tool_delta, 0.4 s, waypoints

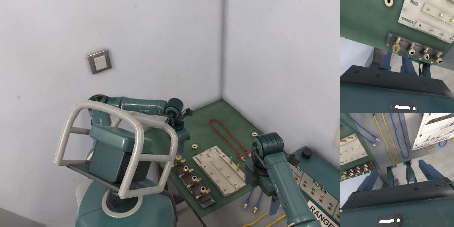R 200 829 594, 0 100 0, 39 0 -92, 110. L -45 969 942, 1 100 1, 57 0 -82, 30. Base. Camera 1096, -5 64 77, 100 8 0

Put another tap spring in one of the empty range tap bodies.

R500500500 L572609561499498510490
